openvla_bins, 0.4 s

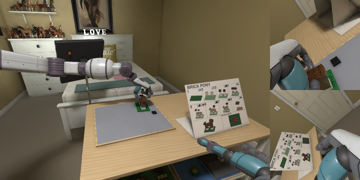R 250 157 364, -15 -16 98, 95 25 19, 119, tips 21 -14 152, 30 130 154, 6 130 155. L 61 65 977, 1 92 40, -98 9 -20, 13, tips 25 -35 132, 26 -81 135, 8 -56 79. Base. Camera 541, 0 -92 -40

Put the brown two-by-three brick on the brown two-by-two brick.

128 128 128 128 128 128 255 128 128 128 128 128 128 128 128 128 128 125 126 128 128 128 33 126 141 132 126 114 133 128 128 128 128 128 128
